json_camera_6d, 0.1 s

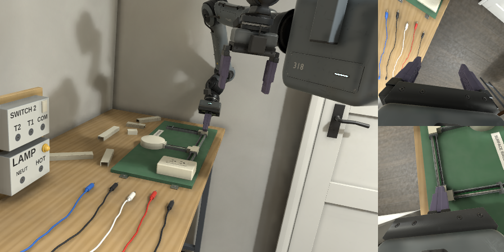R 71 9 1417, -22 91 -35, -97 -17 17, 0. L 128 -94 755, -14 94 31, 99 10 14, 94. Base. Camera 451, 12 -95 -29
{"right": {"position": [0.071, 0.009, 1.417], "rotation": [-0.092, -0.381, -0.920, -0.970, -0.174, 0.169], "gripper": 0.000}, "left": {"position": [0.128, -0.094, 0.755], "rotation": [-0.100, -0.326, 0.940, 0.985, 0.101, 0.140], "gripper": 0.094}, "base": [0.000, 0.000, 0.000]}

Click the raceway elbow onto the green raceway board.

{"right": {"position": [0.071, 0.003, 1.416], "rotation": [-0.095, -0.374, -0.922, -0.970, -0.173, 0.170], "gripper": 0.000}, "left": {"position": [0.128, -0.095, 0.755], "rotation": [-0.100, -0.326, 0.940, 0.985, 0.101, 0.140], "gripper": 0.094}, "base": [0.000, 0.000, 0.000]}
